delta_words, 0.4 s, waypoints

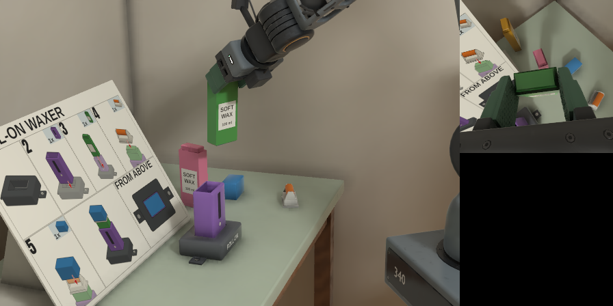R -13 293 1339, -52 59 62, 77 0 64, 49. Base. Camera 569, -1 31 95, 100 3 0

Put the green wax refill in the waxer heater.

R left 47 down 20 near 72 tipnear 2 ccw 28 tipright 3 close 10 B500500500
